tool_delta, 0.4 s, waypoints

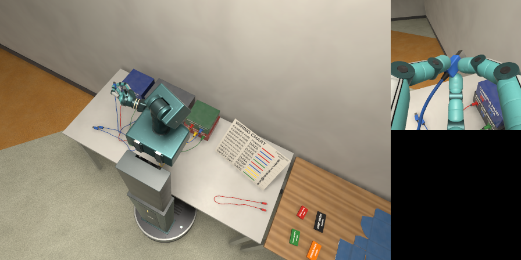R -346 1172 870, -65 15 74, 71 47 53, 13, tips 0 -16 152, 10 6 150, -15 9 153. Base. Camera 2449, 7 88 47, 100 -8 0

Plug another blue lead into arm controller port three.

R425492489496474493487t500505498i499499499m507495496 B500500500
